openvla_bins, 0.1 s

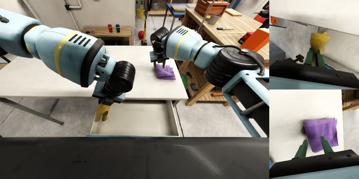R 171 -159 624, 22 49 84, 97 -12 -19, 45. L -146 55 412, -54 44 72, 84 30 45, 11. Base. Head 0 55. Camera 1302, 0 -57 -82

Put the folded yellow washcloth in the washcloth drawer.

128 128 128 128 128 128 104 128 131 130 128 128 128 14 128 128 128 128 128
